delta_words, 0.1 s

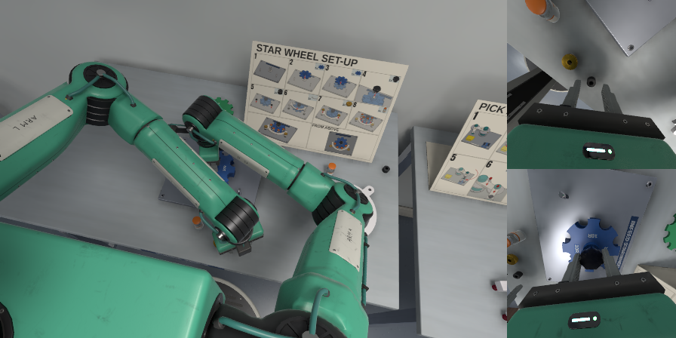R -110 752 431, 1 100 0, -8 0 100, 41. L -32 784 198, 0 100 1, 92 0 39, 42. Base. Camera 825, 1 88 47, 100 -1 0

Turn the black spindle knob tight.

R left 1 tipaway 0 open 16 L right 0 B500500500
